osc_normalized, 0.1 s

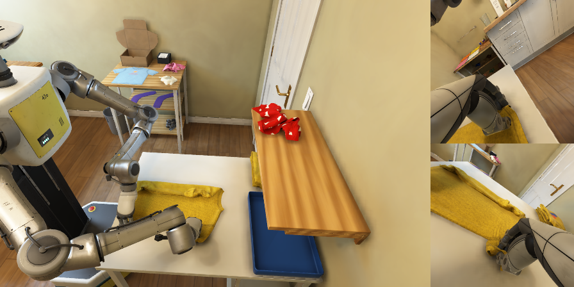R 693 -233 795, 1 0 -100, 20 98 0, 0, tips 18 47 130, 23 62 133, 6 63 132, -11 65 131. L 420 -178 796, 0 -1 -100, -10 99 -1, 22, tips 15 -30 134, 25 -68 136, 7 -69 135, -11 -70 131. Base. Camera 783 -682 1697, -1 76 -65, 100 5 4

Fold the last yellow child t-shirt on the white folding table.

[0.002, 0.011, -0.002, 0.000, 0.000, 0.000, 1.00, 0.000, 0.009, 0.000, 0.000, 0.000, 0.000, 0.000, 0.000, 0.000, 0.000, -0.008, 0.000, 0.001, 0.007, -0.006, 0.000, 0.000, 0.000, 0.73, 0.000, 0.000, 0.000, 0.000, 0.009, 0.000, 0.000, 0.000, 0.000, 0.000, 0.008, 0.000, 0.000, 0.000, 0.000]
